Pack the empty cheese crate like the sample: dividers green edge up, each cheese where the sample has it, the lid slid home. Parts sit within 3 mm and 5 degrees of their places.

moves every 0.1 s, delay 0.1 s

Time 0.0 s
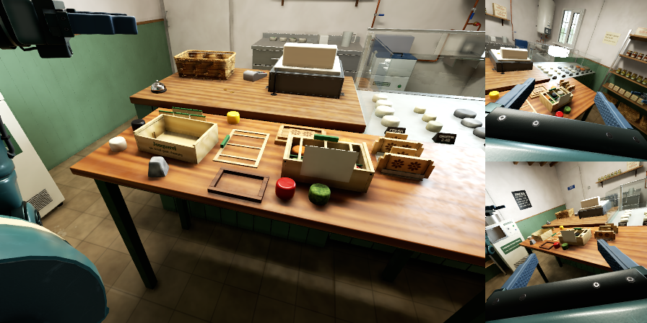C535 R618553270461507592592506539110e599603185 L458510355588506547547498412110e405580311 E528536

hold
R500498500 L500497500
R500491500e500491500 L500491500e500491500
R500482500e500482500 L500482500e500482500
R500475500e501476500 L500476500e500476500
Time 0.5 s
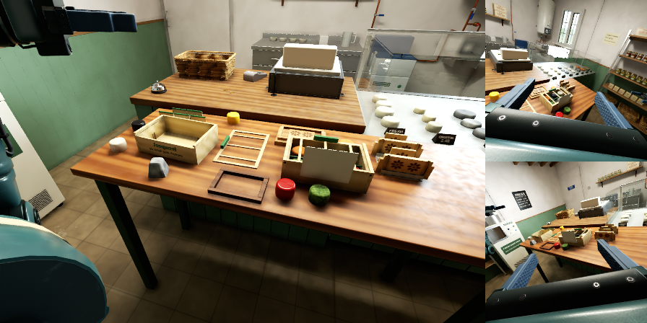C535 R618552270461507592592506539110e600603185 L458510355588506547547498412110e405579311 E528536

R500473500e503475500 L500473500e498473501
R500475500e502476500 L500474500e499475501
R500477500e501478500 L500477500e499477500
R500479500e500479500 L500480500e500480500
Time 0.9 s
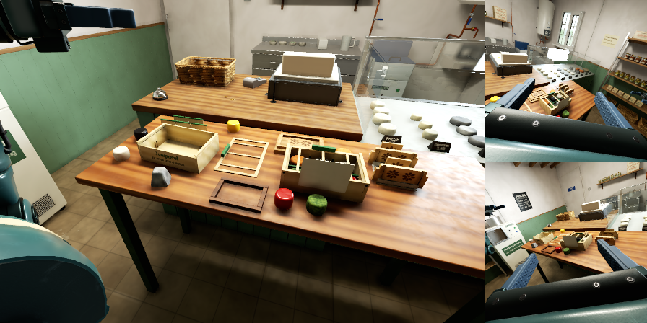C535 R618551270461507592592506539110e601603185 L458508355588506547547498412110e404578311 E528536

R500483500e497481500 L500484500e502484499
R500492500e495488500 L500492500e504492498
hold
hold
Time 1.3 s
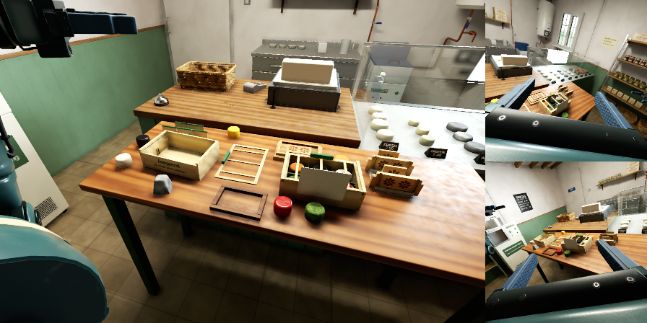C535 R618553270461507592592505539110e599604185 L458511355588506547547498412110e405580311 E528536

hold
hold
hold
B501502499
B504505498
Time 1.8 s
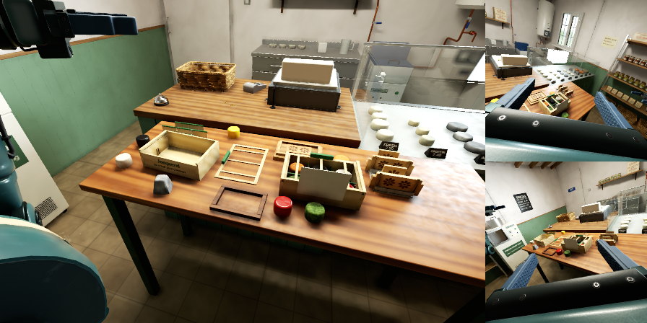C535 R618553270461507592592506539110e599603186 L458510355588506547547498412110e405580311 E528536

B508510496
B512514495
B515518493
B517521492
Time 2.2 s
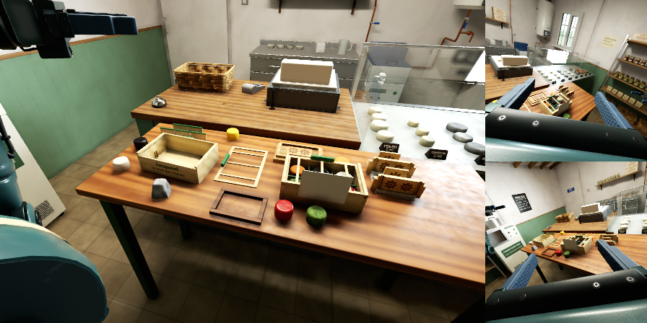C535 R618553270461507592592506539110e599603185 L458510355588506547547498412110e405580311 E528536

B520525490
B523528489
B526531488
B527533487
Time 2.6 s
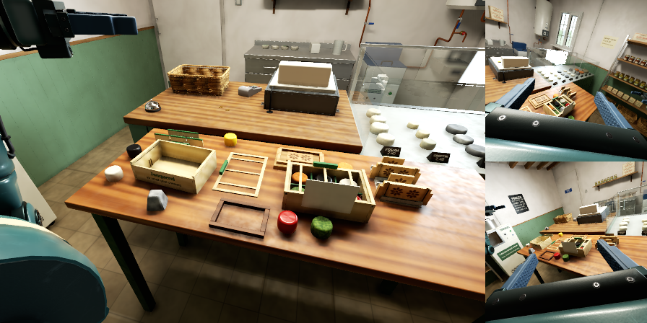C535 R618553270461507592592506539110e599603185 L458510355588506547547498412110e405580311 E528536

B529536486
B530538485
B532539484
B533539484
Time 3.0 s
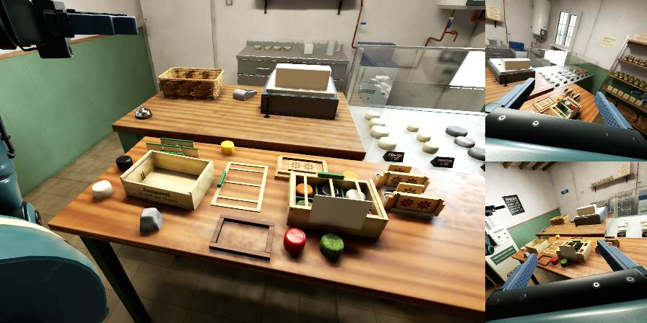C535 R618553270461507592592505539110e600603185 L458510355588506547547498412110e405580311 E528536

B533540484
B532540485
B532539485
B531538485
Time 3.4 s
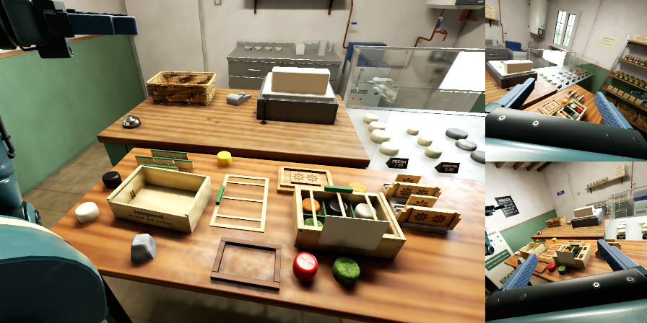C535 R618553270461507592592505539110e600603185 L458510355588506547547498412110e405580311 E528536

B530536485
B528534486
B527532487
B524530488
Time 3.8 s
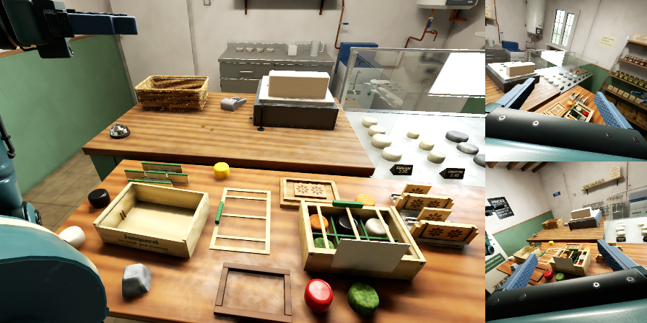C535 R618553270461507592592506539110e600603185 L458510355588506547547498412110e405580311 E528536

B522527490
B519524491
B516520492
B513516493
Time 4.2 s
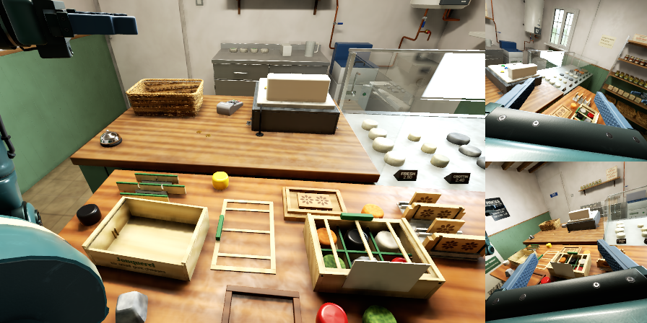C535 R618553270461507592592506539110e600603185 L458511355588506547547498412110e405580311 E528536

B510512495
B506508497
hold
hold
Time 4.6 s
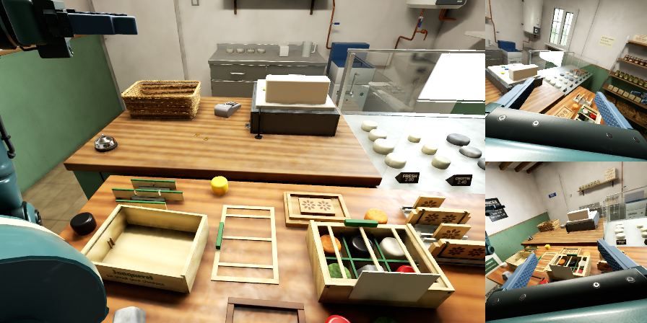C535 R618553270461507592592506539110e600603185 L458511355588506547547498412110e405580311 E528536

hold
hold
hold
hold
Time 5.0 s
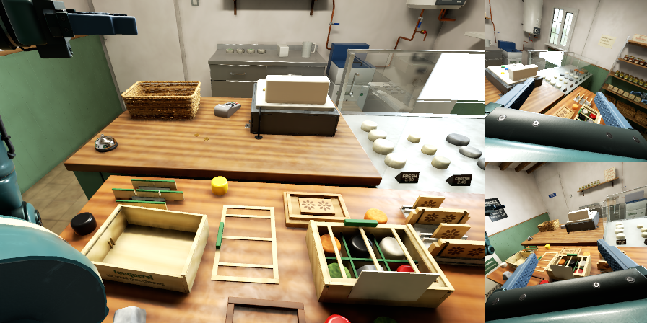C535 R618553270461507592592506539110e600603185 L458510355588506547547498412110e405580311 E528536

hold
hold
E502511
E505530
E507544
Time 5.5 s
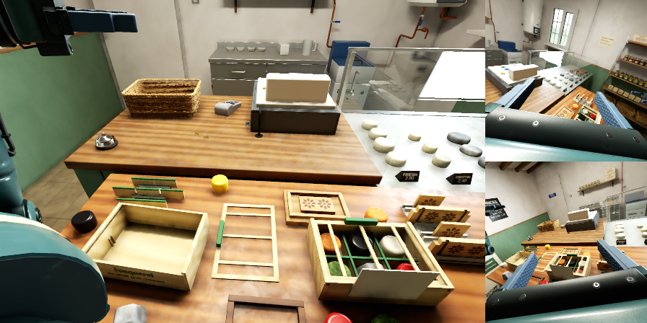C537 R618552270462507592592506538110e599603185 L459510355588506546546498411110e406579312 E529538

E506541
hold
hold
hold
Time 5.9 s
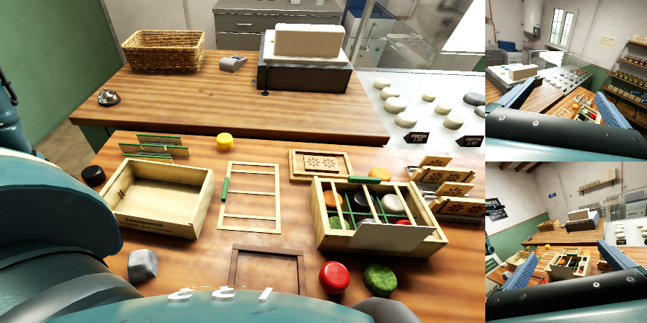C545 R619550269464507593593506536110e598600184 L461507357589506544544498410110e407577315 E530546

hold
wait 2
L499502501500499501460
L495514508497491503460
L490527517494482506460
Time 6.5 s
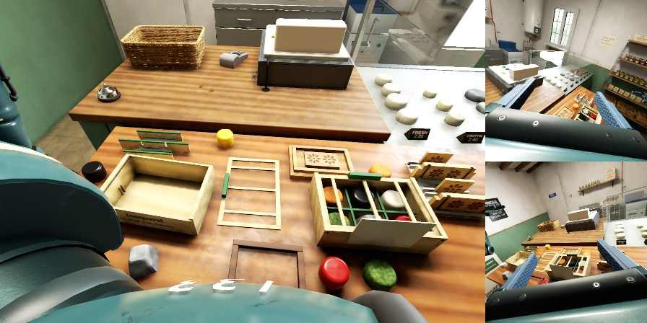C545 R619550269464507593593506536110e598600184 L461509359587509548549497413100e407577314 E530546

L486539524491474509460
L483545527490470511460
L481548527489468512460
L480548525489468511460
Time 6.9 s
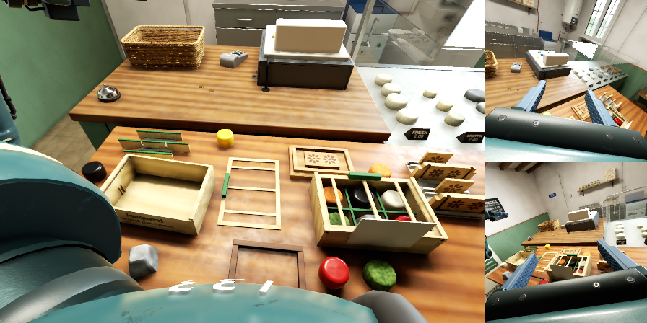C545 R619550269464507593593506536110e598600184 L454527369559528576580496440064e404582307 E530546

L480546523488468508465
L480546521486468505500
L480546519485468503500e493492499
L480546517485468503500e494488504
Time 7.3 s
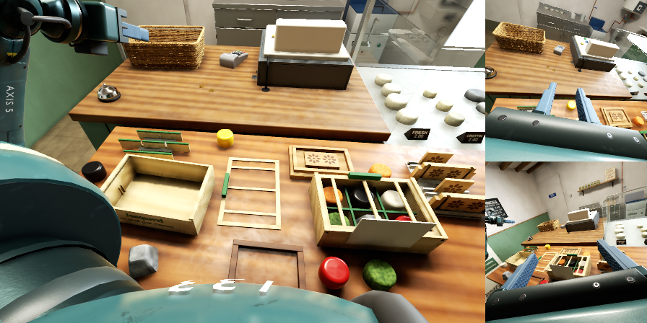C545 R619550269464507593593506536110e598600184 L446546378519547586598495481028e400581303 E530546

L481546516485468502500e489476507
L481546515485468502500e481456509
L482546513485468499500e482446512
L483544510486469496500e495459516
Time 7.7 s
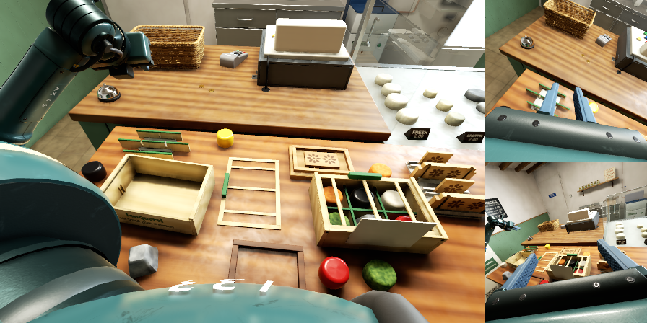C545 R619550269464507593593506536110e598600184 L438565384481565574596497527029e394565307 E530546

L484544508487469494500e509484519
L486546508487468493500e518502521
L488547507487468492500e522508521
L490546506488469491500e520507518
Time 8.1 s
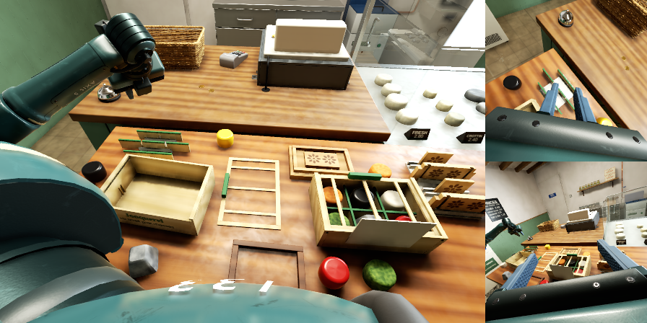C545 R619550269464507593593506536110e598600184 L432584388461579547574497567029e400563315 E530546

L491546505490469490500e517504515
L492545505492469488500e514502512
L492543505494469487500e513504509
L493542504495470487500e514509508
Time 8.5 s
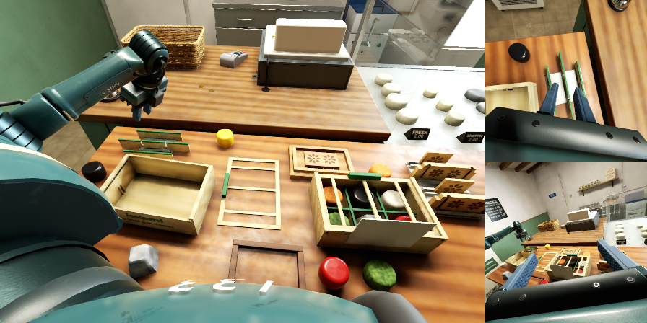C545 R619550269464507593593505536110e598600184 L428602391461590518537498593029e406564321 E530546

L495535503496475490500
L497526503497482492500
L498513502498490496500
hold
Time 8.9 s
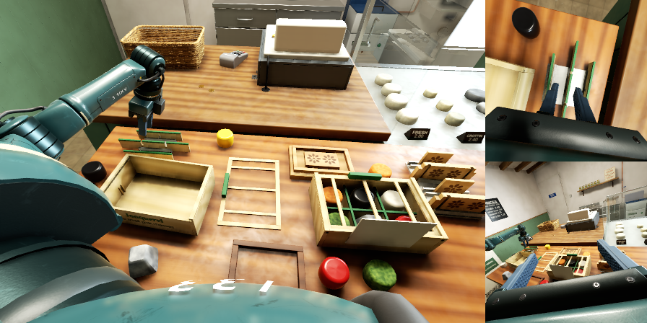C545 R619550269464507593593506536110e598600184 L427613392469595503509500600029e411568323 E530546

hold
hold
hold
L501513504501500499497
L502525508501500499490
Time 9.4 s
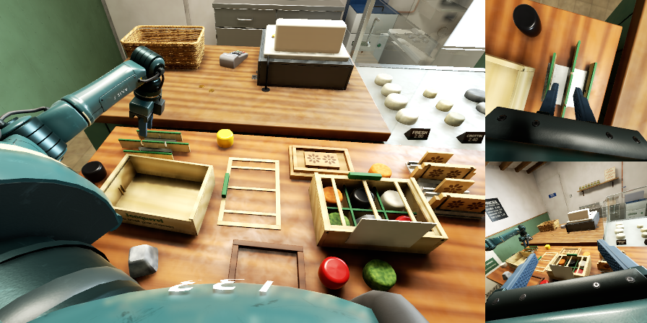C545 R619550269464507593593506536110e598600184 L426614392469595503509500600029e412569323 E530546

L502530507
L502526505
L501523502
L500520501
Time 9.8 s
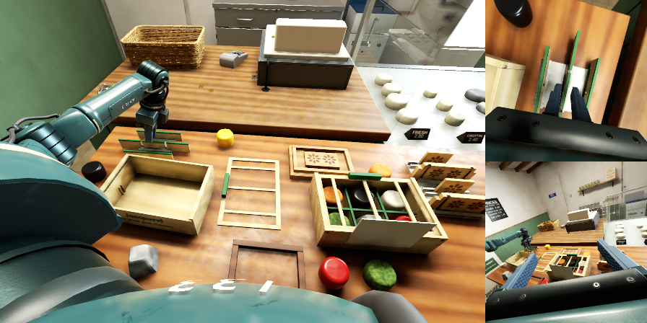C545 R619550269464507593593506536110e598600184 L427625395470595503509500600019e415573323 E530546

L499513500
L500506500
hold
hold
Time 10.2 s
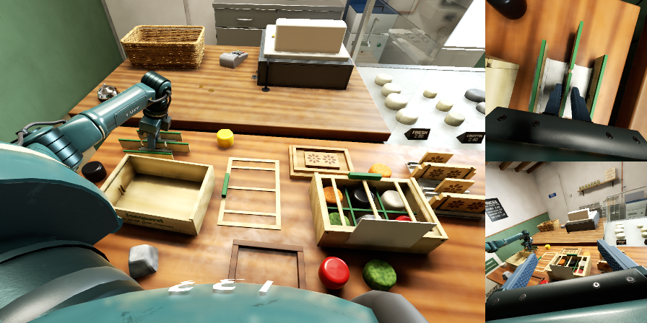C545 R619550269464507593593506536110e598600184 L427630395470595503509499600019e416574323 E530546

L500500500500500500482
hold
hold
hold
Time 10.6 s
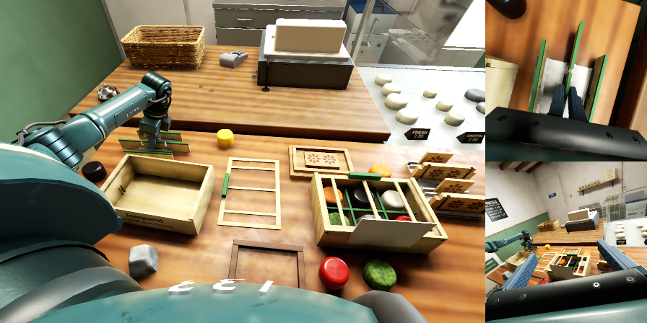C545 R619550269464507593593506536110e598600184 L427630395470595503509499600005e416574323 E530546

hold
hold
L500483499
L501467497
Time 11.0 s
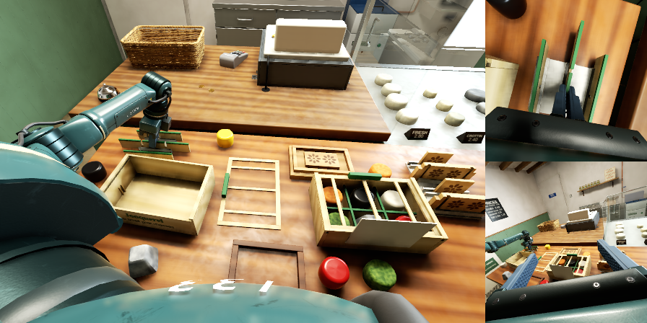C545 R619550269464507593593506536110e598600184 L427628394470595503509499600004e415573323 E530546

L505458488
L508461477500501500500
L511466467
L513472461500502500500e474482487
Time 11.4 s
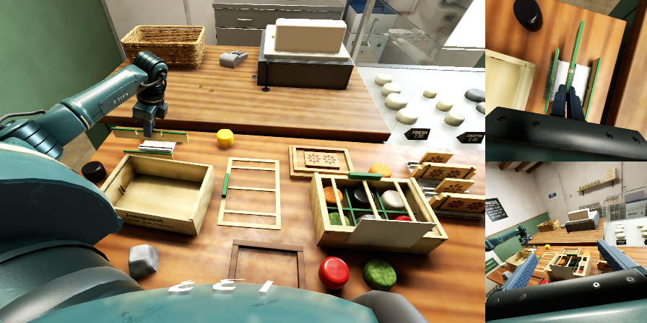C545 R619550269464507593593506536110e598600184 L430612386470595505510498599005e407567320 E530546

L515480456499502500500e475480486
L516487452499502500500
L517495452499502500500
L517501452499502500500
